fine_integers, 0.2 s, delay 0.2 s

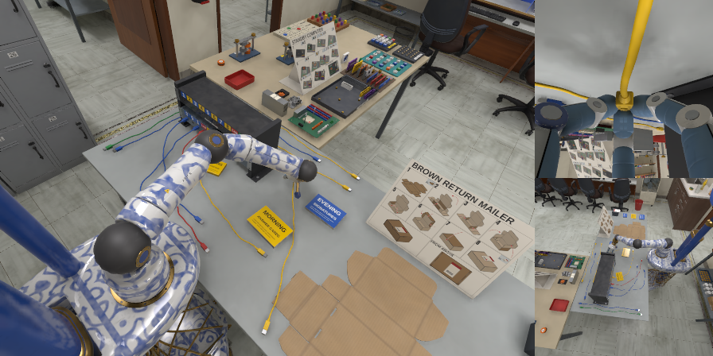R 733 12 56, 46 45 -77, -33 89 32, 6, tips 0 -14 145, 11 8 145, -4 2 145. Base. Camera 36 -385 944, 51 39 -77, 68 -73 8
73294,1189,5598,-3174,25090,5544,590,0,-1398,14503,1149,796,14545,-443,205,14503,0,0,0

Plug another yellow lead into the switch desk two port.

72379,900,9051,-1960,24937,5172,0,0,-426,14020,-24,-193,13761,451,-286,13910,1,1,1
